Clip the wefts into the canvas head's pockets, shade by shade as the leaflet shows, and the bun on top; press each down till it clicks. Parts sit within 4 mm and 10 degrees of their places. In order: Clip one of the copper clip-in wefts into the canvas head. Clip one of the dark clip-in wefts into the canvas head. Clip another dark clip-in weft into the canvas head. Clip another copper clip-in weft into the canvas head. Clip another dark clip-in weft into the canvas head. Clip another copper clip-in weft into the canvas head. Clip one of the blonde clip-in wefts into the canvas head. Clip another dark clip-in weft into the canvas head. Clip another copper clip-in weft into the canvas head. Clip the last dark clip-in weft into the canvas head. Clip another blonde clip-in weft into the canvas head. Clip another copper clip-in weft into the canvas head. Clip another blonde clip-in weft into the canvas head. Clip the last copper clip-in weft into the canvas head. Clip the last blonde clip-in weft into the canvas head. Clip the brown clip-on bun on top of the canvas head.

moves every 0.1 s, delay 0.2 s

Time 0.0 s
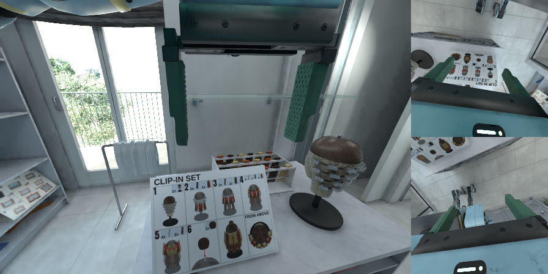C520 R574500277501600501600499507110e612484222 L509513287500600501400500492110e444495271

hold
R500497499 L500497499
R500489498e501492500 L500489499e500488495
R500481498501500500500e501483499 L500480498501500500500e501479494
R500476499e500478499 L500476499e501476494
R500479500e500479501 L500479500e502479496
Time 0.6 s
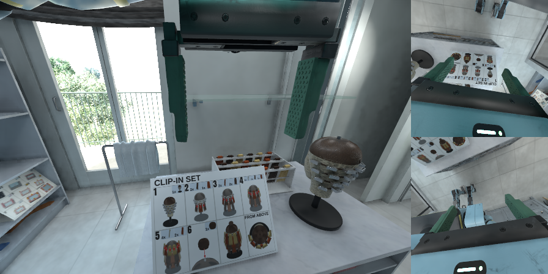C520 R574498277501600502600499507110e612484222 L509511288500600501400500492110e444494270

R500485502e502481501 L500485502e500482498
R500493503499500500500e502488502 L500493503499500500500e499490501
R500499502 L500500502
R500501501
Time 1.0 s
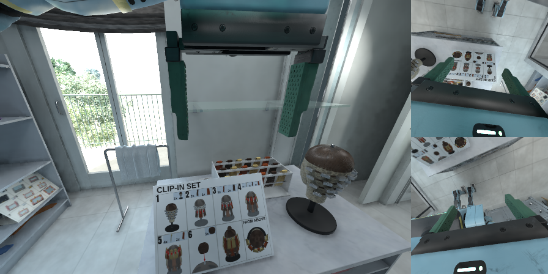C520 R574500280501600502600499507110e612485225 L509513291500600501400500491110e445496271

hold
hold
R500503500500502502460 L499501501499500498460
R499507500499504504460 L498503503497500495460
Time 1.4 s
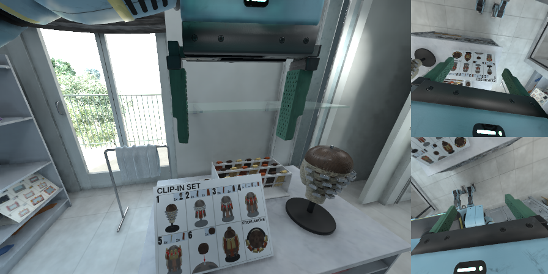C520 R574500281501600501600499507110e612485226 L509514291500600501400500491110e444496272

R498513500498508507460 L497505506495499491460
R496519501498512510462 L495508508493498487460
R495525501497515514500 L493511509490496483460
R494529501495518517500 L491512511487495479473
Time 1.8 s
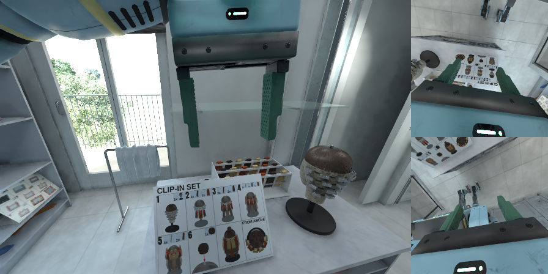C520 R573505281493600499600507498071e615486225 L508515293510599495401509490073e440498274

R493530501493519518500 L489512512486493477500
R492529501492519519500e524525494 L488512511485492477500
R491526502491519520500e523526494 L487511510485491478500
R490524502490519520500 L486510510486490478500
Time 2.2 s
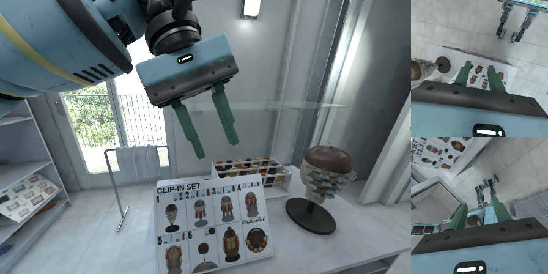C520 R570519281464593496588533467055e627498222 L503521298545587478412540475039e419515283

R490522503489518519500 L485509510486489479500e458538498
R489521504488517519500 L484508510486488480500
R489519504487516519500 L484508510486488480500
R489517505487515519500 L483508510486487481500
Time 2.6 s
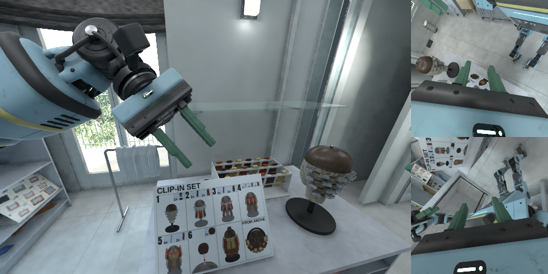C520 R566527282440580496566547442055e635507221 L498525302570565472430556455039e405528284

R489516507486514519500e516535501 L482509510486486482500
R488515508485514519500e513533500 L482508510486486483500
R488515508485513519500e510530499 L481508511487485484500
R488514509484512518500 L481509512487485485500
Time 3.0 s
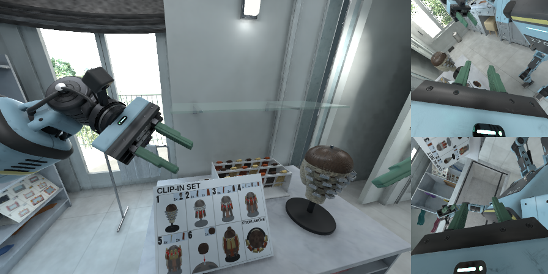C520 R561536285417555498532546417055e644526222 L489529307592534480462559429039e386548276

R488513511483511518500 L481509512487484485500
R488513512483511517500 L481510513487484486500
R487513513483511517500 L481509514488484487500
R487513515483510516500 L481510514488483488500
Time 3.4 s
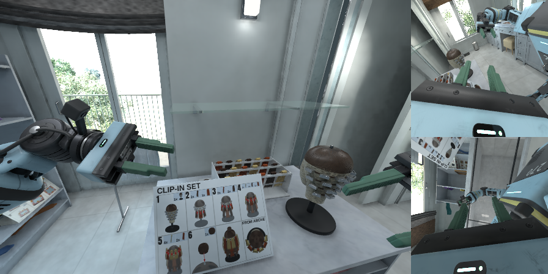C520 R556541289406533502509531405055e646533222 L482533311599512496490551414039e377557268

R487513516483509516500 L480511515488483489500
R487513517482508515500 L480511516488483489500
R486513518482507514500 L480512517489482490500
R485513520482507514500 L480512518489482491500
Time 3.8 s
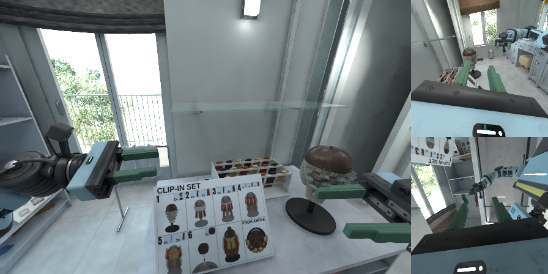C520 R551547296401511511490505401055e647539225 L474537318598496521521533408039e369564256

R484514521481508513500 L479513519489482491500
R484514521481507512500 L478514520489482492500
R483514522480506511500 L478515520489482493500
R483515524479506510500 L478515521489482493500
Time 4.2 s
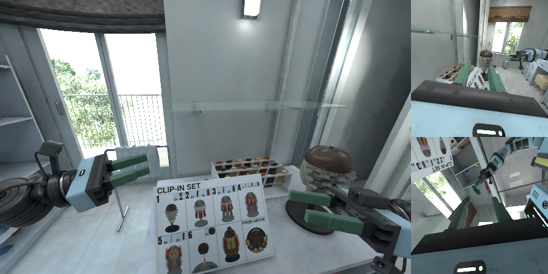C520 R543553306403493522481471406055e647555236 L463544327585488551552511415039e364565245

R483514524480507509500 L477517522489482494500
R483514524479507508500 L476519523489481495500
R484513524478506507500 L476519522488482496500e499484500
R485512525478506506500 L476521522488482496500e501490503
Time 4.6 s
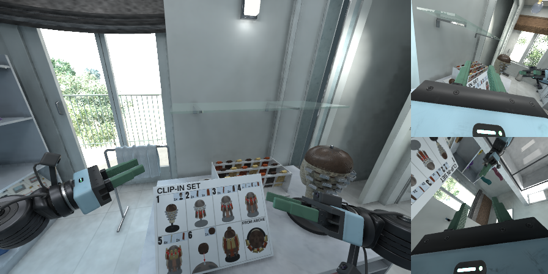C520 R537559315406488533479444420055e644567243 L455550335570490571571494430039e362560242

R485512524477507505500 L476524523487482497500
R487511523477507505500 L477523522487482498500
R490510522477507504500 L478525520486482499500
R492510521476508504500 L479525519485483499500
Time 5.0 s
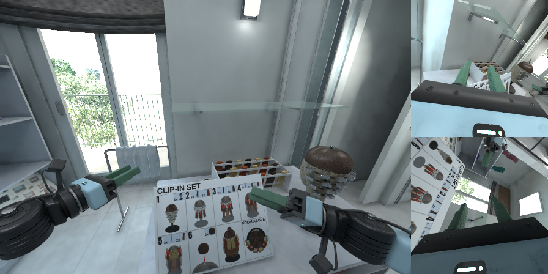C520 R530565327412493546480416450055e639571255 L443560346545503589587477457039e362554245

R494509519475508504500 L481525518484483499500
R496508517475508503500 L482525516484483500500
R499506515475509503500 L484524513483484501500
R501506513475509503500 L485522511483485502500
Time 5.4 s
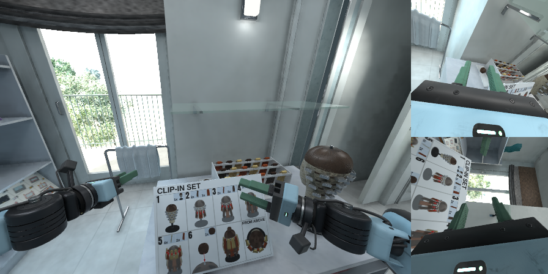C520 R527568335417505555482403481055e637566261 L435570353524521595594469483039e365551249

R503505510474510503500e496480509 L486519509482485503500e515483521
R505504507474511503500e497482506 L488517507482484503500
R506503503474511504500 L490513503482484504500
R508501501475512504500 L491509499482485504500
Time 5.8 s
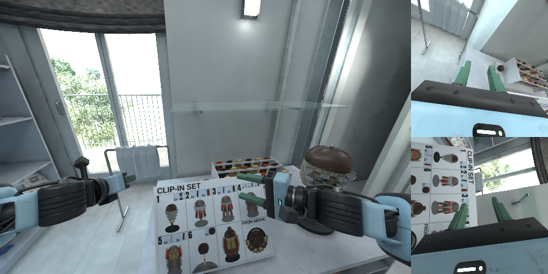C520 R528570340425523562488403522055e635555266 L429579358502546589595471513039e370545257

R510502497474512503500 L493505496481486504500
R511500493474513503500 L494500493482486505500
R513500490474514504500 L496495492485488505500
R514499486474514504500 L498494492488490503500
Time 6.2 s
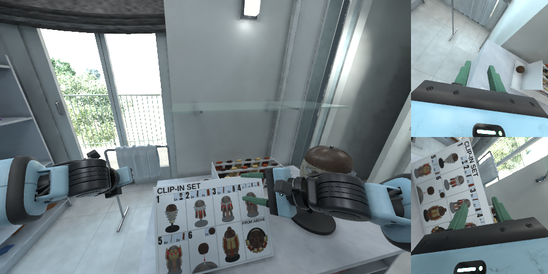C520 R531571339434543561501418558055e634549268 L425582357480567571590484540039e378539266

R515497482475514503500 L499494494492493502500
R515497479475514502500 L500496496495496502500
R515496475475515502500e502488493
R516496471475516501500e504487491
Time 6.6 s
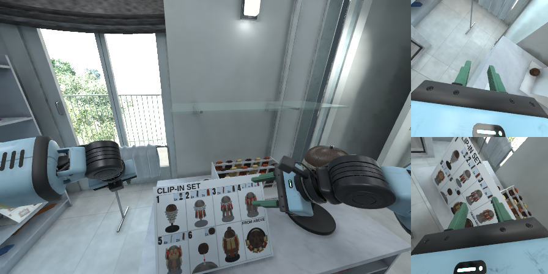C520 R538571333443562554520446582055e635545266 L424580354469576557585496553039e384534272

R517495467475516501500
R516493465476515501500 L500499500
R514494468480512500500
R511495473484510499500
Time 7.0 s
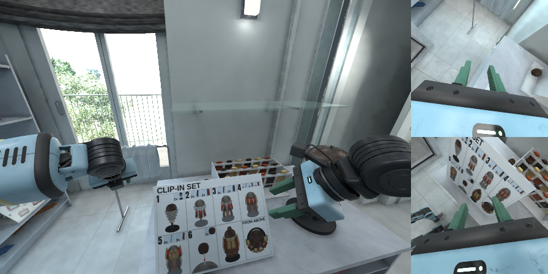C520 R545568319452578540542480589055e637540262 L424579354468577555584497554039e385533272

R508496481488507499500
R505498489493504499500
R502499495497502500500
hold
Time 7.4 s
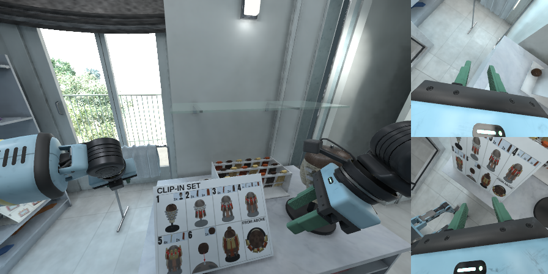C520 R549566309458586528553499585055e638538259 L424579354468577556584497554039e385533272

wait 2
B501499499
B503496498
B505492496
B508488493
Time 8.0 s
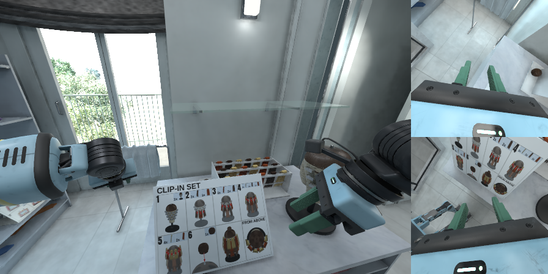C520 R549566308458586527554500584055e639538259 L424580354468577556584496554039e386533273

B511484490
B514480488
B516477486
B518474484
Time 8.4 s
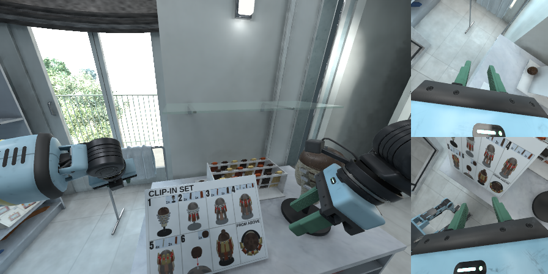C520 R549566308458586527554500584055e638538259 L424580354468577556584496554039e385533272

B520470482
B522468481
B523466479
B524464478
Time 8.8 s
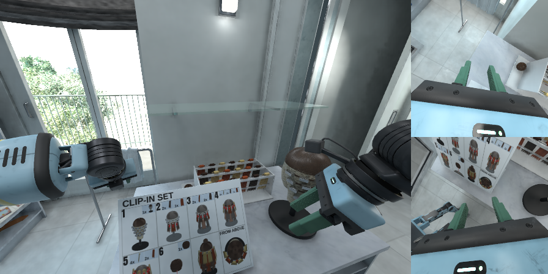C520 R549566308458586527554500584055e641538259 L424580354468577556584496554039e388533275

B525462478
B526462477
B526461477
B526461477
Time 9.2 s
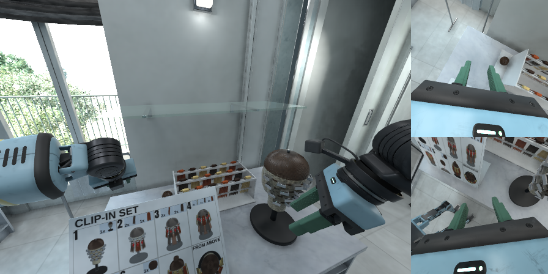C520 R549566308458586527554500584055e638538258 L424580354468577556584496554039e385533272

B525462477
B524464478
B524465479
B523466480
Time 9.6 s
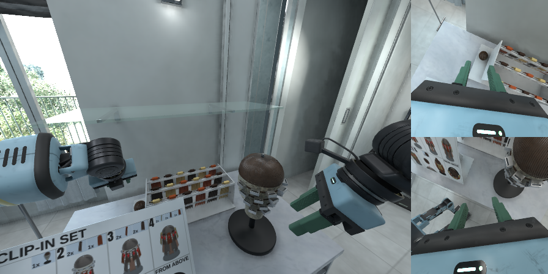C520 R549566308458586527554500584055e638538258 L424580354468577555584497554039e385533272

L500500500 B521468481
B519471482
B518474484
B516477486
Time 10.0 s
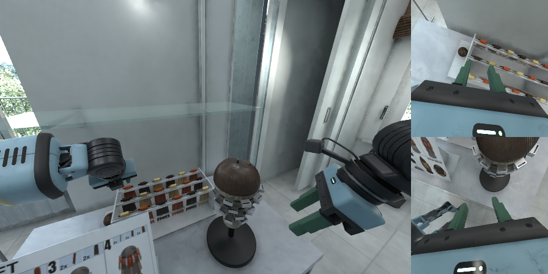C520 R549566308458586527554500584055e638538258 L424580354468577555584497554039e385533272

B513481489
B510485491
B507489494
B505493496
